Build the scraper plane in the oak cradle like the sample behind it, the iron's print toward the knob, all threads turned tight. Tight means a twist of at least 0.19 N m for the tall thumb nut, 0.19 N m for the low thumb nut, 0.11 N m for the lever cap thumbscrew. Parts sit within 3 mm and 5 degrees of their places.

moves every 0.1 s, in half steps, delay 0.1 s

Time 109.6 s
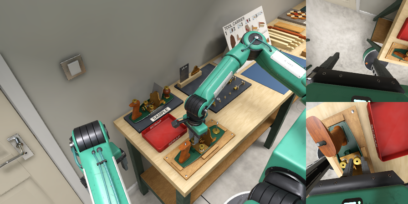C544 R527710403499600500457500590024e595629464 L452661331501600499572500570110e493635254

R506500501500612498500e500466480
R506500501500612498500
R506500501500612498500
R506498499500612498500
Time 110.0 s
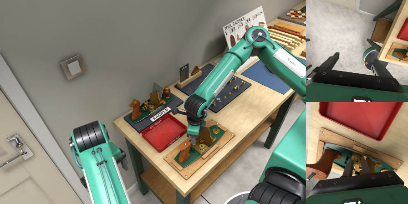C544 R527710403499600499548501588024e595620459 L452661331501600499572500570110e493635254

R506498499500612498500
R506498499500612500500
R504498499500612500500e497458458
R504498499500612498500
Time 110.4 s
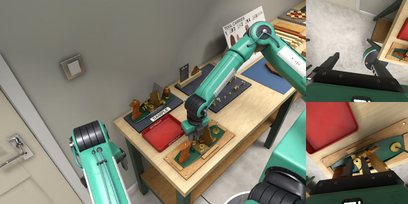C544 R527710403499600500594501533024e596614454 L452661332501600499572500570110e493635254

R504498499500604498500
R504498499500566498500
R504498499500524500510
R504498499500504500509
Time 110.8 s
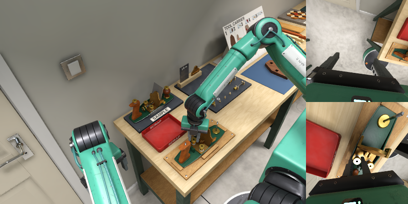C544 R527710403499600500596501473032e596605446 L452661331501600499572500570110e493635254

hold
R502498500
R502498500500490500500
R502498500500452500500
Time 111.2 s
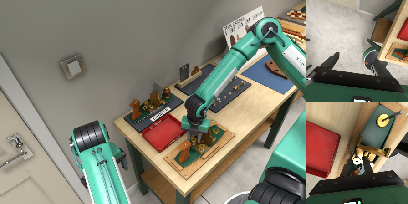C544 R528710403499600500597501474034e596605446 L452661331501600499572500570110e493635254

R502498500500412500500
R502500502500394500500
R504500501500390500500
R504498499500388502500
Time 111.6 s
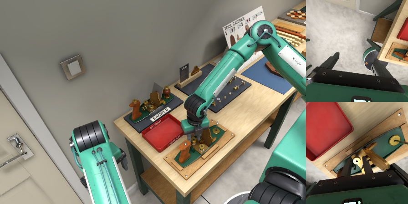C544 R527710403500600499588500547033e595614455 L452661332501600499572500570110e493635254

R504498499500388502500
R502500500502390502500e496536521
R502500500500390500500
R502498500500388500500
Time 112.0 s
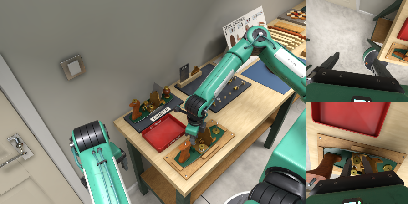C544 R527710403499600500534500594033e595621459 L452661331501600499572500570110e493635254

R502498502500390502500e495534517
R504500501500390500500
R504498499500388500500
R502498500500388502500e496530511
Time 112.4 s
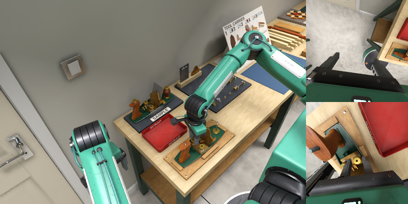C544 R527710403500600500444500583033e595630464 L452661331501600499572500570110e493635254

R502500500500390500500
R504498499500390500500
R504498501500390500500
R502498500500388500500e497522507
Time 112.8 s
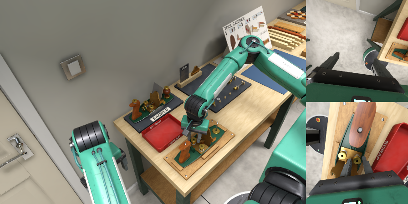C544 R527710403499600500403499524033e594635466 L452661331501600499572500570110e493635254

R502500500500388500500
R502500500500390502500
R504500499500390500500
R502498500500388500500
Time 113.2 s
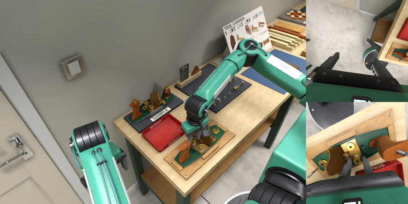C544 R527710403499600500417499444033e594640468 L452661331501600499572500570110e493635254

R502498500500388500500e496518503
R502498500500390500500
R504498499500390500500
R504500501500388502500
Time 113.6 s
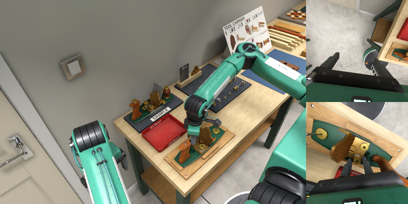C544 R527710403500600500486500401033e594644469 L452661331501600499572500570110e493635254

R502498502500396502500e498510500
R502498500500436500500
R502498500500478500500
hold
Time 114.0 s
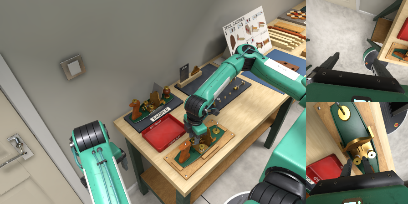C544 R527710403499600500545500411033e594647470 L452661331501600499572500570110e493635254

hold
R504498499500500500467
hold
hold
hold
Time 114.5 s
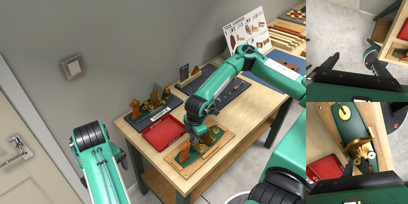C544 R528710403499600500545500411025e594647470 L452661331501600499572500570110e493635254

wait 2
R502498500500546500500
R502498500500594500500
R502498500500610500500
R502498502500610500500
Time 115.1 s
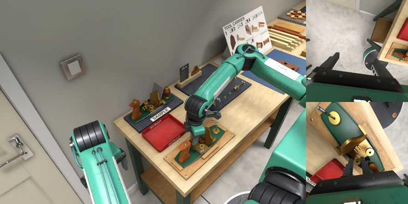C544 R528710403499600500502500400024e594645469 L452661331501600499572500570110e493635254

R502498502500612500500
R502498502500612500500e499478492
R502498502500612500500
R502498502500612500500
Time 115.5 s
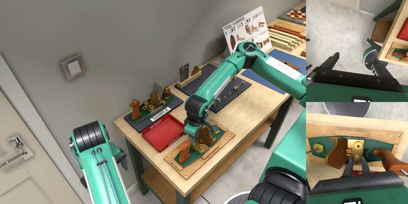C544 R528710403499600500435499424024e594642469 L452661331501600499572500570110e493635254

R503498504500610500500
R503496504500610500500e500474490
R505496503500612500500
R505496503502612500500
